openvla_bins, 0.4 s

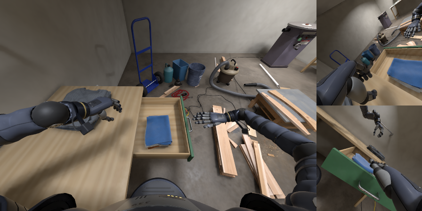R 305 139 697, -47 57 67, -88 -33 -33, 28, tips 55 104 75, 27 141 100, 4 153 102, -18 145 98, -40 123 85. L -201 41 493, 14 48 87, -51 78 -35, 34, tips 15 -23 125, 21 -72 125, 4 -72 125, -12 -72 122, -27 -74 109. Base. Head 0 49. Camera 1390, 0 -66 -75

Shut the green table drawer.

142 150 148 128 123 132 75 128 128 128 128 128 128 128 128 128 128 128 128 128 128 128 128 128 128 128 128 128 92 128 128 128 128 128 128 128 128 128 128 128 128 128 128 128 128 128 128 128 128
